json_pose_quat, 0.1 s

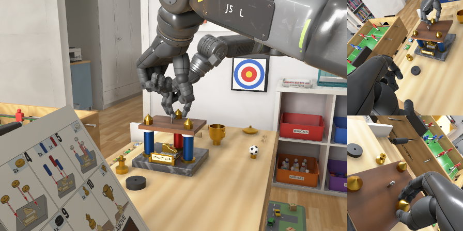R 538 -341 886, 0 0 -100, 99 10 0, 16, tips 14 31 124, 23 61 125, 6 64 124, -10 43 56, -22 42 51. L 569 25 1000, -12 -7 -99, -49 87 0, 28, tips 16 -17 107, 16 -76 108, 6 -44 74, -10 -40 66, -21 -39 60. Base. Camera 596 604 1125, -4 -97 -25, -100 5 0
{"right": {"position": [0.538, -0.341, 0.886], "rotation": [0.002, 0.671, 0.742, 0.000], "gripper": 0.016, "thumb": [0.014, 0.031, 0.124], "index": [0.023, 0.061, 0.125], "middle": [0.006, 0.064, 0.124], "ring": [-0.010, 0.043, 0.056], "little": [-0.022, 0.042, 0.051]}, "left": {"position": [0.569, 0.025, 1.000], "rotation": [0.069, 0.252, -0.965, 0.019], "gripper": 0.028, "thumb": [0.016, -0.017, 0.107], "index": [0.016, -0.076, 0.108], "middle": [0.006, -0.044, 0.074], "ring": [-0.010, -0.040, 0.066], "little": [-0.021, -0.039, 0.060]}, "base": [0.000, 0.000, 0.000]}

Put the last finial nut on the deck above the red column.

{"right": {"position": [0.538, -0.341, 0.885], "rotation": [0.001, 0.817, 0.577, -0.001], "gripper": 0.002, "thumb": [0.018, 0.050, 0.118], "index": [0.022, 0.051, 0.122], "middle": [0.006, 0.055, 0.121], "ring": [-0.011, 0.043, 0.056], "little": [-0.021, 0.041, 0.051]}, "left": {"gripper": 0.027}}
